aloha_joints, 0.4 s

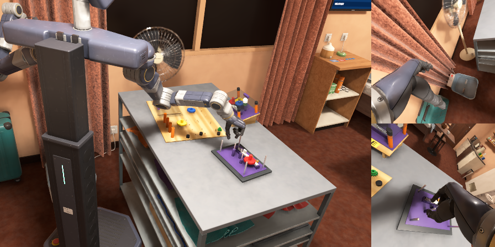R joints 17 46 77 98 -20 -79 -46, 284 -615 115, 0 0 -100, 54 -84 0, 13, tips 15 27 125, 15 67 126, 6 43 74, -10 40 66, -22 40 59. L joints 93 67 -43 99 75 -100 -10, 368 495 325, 0 0 -100, -100 0 0, 96, tips 15 12 123, 21 -106 124, 4 -106 125, -13 -107 122, -28 -104 102. Torso joints 660. Base. Camera -1014 -669 924, 84 19 -52, 28 -96 10
[1.620, 1.167, -0.754, 1.735, 1.303, -1.750, -0.167, 1.00, 0.015, 0.012, 0.123, 0.021, -0.106, 0.124, 0.004, -0.106, 0.125, -0.013, -0.107, 0.122, -0.028, -0.104, 0.102, 0.294, 0.804, 1.338, 1.714, -0.352, -1.376, -0.795, 0.13, 0.015, 0.027, 0.125, 0.015, 0.067, 0.126, 0.006, 0.043, 0.074, -0.010, 0.040, 0.066, -0.022, 0.040, 0.059, 0.660, 0.000, 0.000, 0.000]

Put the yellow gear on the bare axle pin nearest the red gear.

[1.621, 1.165, -0.754, 1.736, 1.303, -1.750, -0.168, 1.00, 0.015, 0.012, 0.123, 0.021, -0.106, 0.124, 0.004, -0.106, 0.125, -0.013, -0.107, 0.122, -0.028, -0.104, 0.102, -0.143, 0.735, 1.491, 1.900, -0.415, -1.328, -0.591, 0.13, 0.015, 0.027, 0.125, 0.015, 0.067, 0.126, 0.006, 0.043, 0.074, -0.010, 0.040, 0.066, -0.021, 0.040, 0.059, 0.661, 0.000, 0.000, 0.000]
